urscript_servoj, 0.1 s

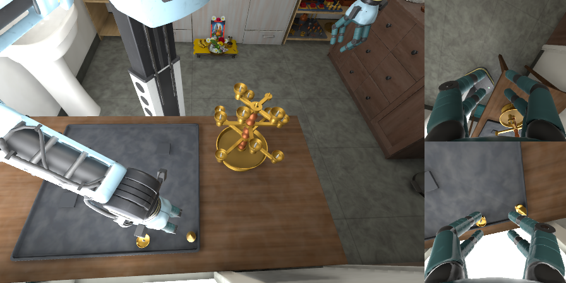R joints 64 82 -96 99 81 -59 -7, 382 -443 148, -1 1 -100, 90 43 0, 43, tips 18 -30 131, 19 29 131, -19 30 131, -19 -30 131. L joints 99 64 -109 89 -86 79 -5, 502 379 299, 0 0 -100, 88 -47 0, 32, tips 19 24 131, 19 -24 131, -19 -24 131, -19 24 131. Torso joints 851. Base. Camera 527 -448 686, -29 44 -85, 79 61 5
servoj([1.1208, 1.4367, -1.6775, 1.7273, 1.4178, -1.0384, -0.1159]) # right
rq_move(157) # right
set_thumb([0.018, -0.030, 0.131]) # right
set_index([0.019, 0.029, 0.131]) # right
set_middle([-0.019, 0.030, 0.131]) # right
set_ring([-0.019, -0.030, 0.131]) # right
servoj([1.7312, 1.1233, -1.8969, 1.5454, -1.4942, 1.3860, -0.0835]) # left
rq_move(182) # left
set_thumb([0.019, 0.024, 0.131]) # left
set_index([0.019, -0.024, 0.131]) # left
set_middle([-0.019, -0.024, 0.131]) # left
set_ring([-0.019, 0.024, 0.131]) # left
set_torso([0.851])
set_base([0.000, 0.000, 0.0000])

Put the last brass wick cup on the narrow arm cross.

servoj([1.0107, 1.3966, -1.7232, 1.5114, 1.4984, -0.8615, -0.2986]) # right
set_thumb([0.019, -0.030, 0.131]) # right
set_ring([-0.019, -0.031, 0.131]) # right
set_index([0.019, -0.025, 0.131]) # left
set_ring([-0.019, 0.025, 0.131]) # left
set_base([0.000, 0.000, -0.0001])
